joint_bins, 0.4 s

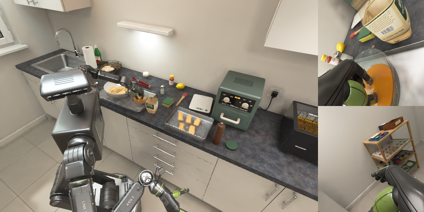R joints 10 60 -19 129 -7 -90 151, 487 -420 110, 90 -4 -43, -4 -100 0, 96, tips 15 -12 123, 21 106 124, 4 106 126, -13 107 121, -27 101 104. L joints 78 107 -94 122 60 -42 22, 351 490 28, 2 20 -98, -100 6 -1, 5, tips 15 -31 124, 16 -58 126, 6 -44 73, -10 -41 65, -22 -40 59. Torso joints 436. Base. Camera 290 -697 911, 15 76 -63, 98 -18 1

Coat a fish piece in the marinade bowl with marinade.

128 128 128 128 128 128 128 255 128 128 128 128 128 128 128 128 128 128 128 128 128 128 128 128 128 128 128 128 128 128 14 128 131 128 128 124 129 128 128 129 128 128 128 128 128 128 128 128 128 128
